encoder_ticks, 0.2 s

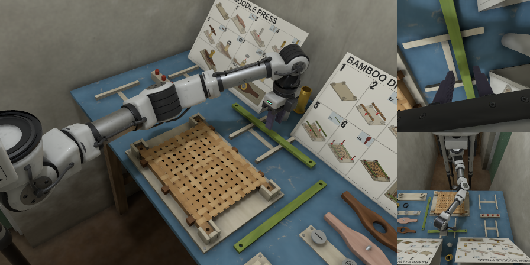R joints -15 83 60 48 -64 -106 60, 922 -69 66, 0 0 -100, 100 4 0, 36. Torso joints 568. Base. Camera 257 -480 739, 46 53 -71, 79 -61 7
1879,2992,2732,2591,1322,839,2735,36,568,0,0,2048

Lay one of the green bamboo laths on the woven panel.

1876,2969,2737,2600,1332,855,2733,36,568,0,0,2048
